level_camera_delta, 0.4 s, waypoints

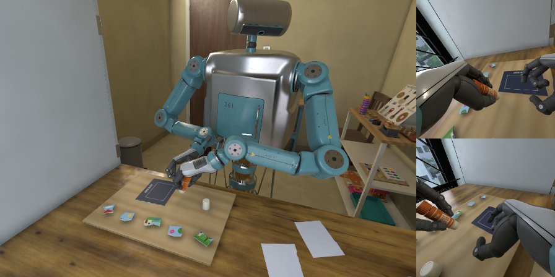R -87 475 697, 6 65 -76, -100 3 -5, 26, tips 16 18 107, 16 76 108, 6 44 74. L -66 435 616, -31 92 25, 89 19 41, 16, tips 15 -30 124, 23 -61 125, 6 -61 125. Base. Camera 1299, 1 39 92, 100 -3 0

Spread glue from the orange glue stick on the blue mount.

R460520528501524502496t500500499i500498499m500500501 L408512535470551485485t502477492i498513495m500510496 B500500500
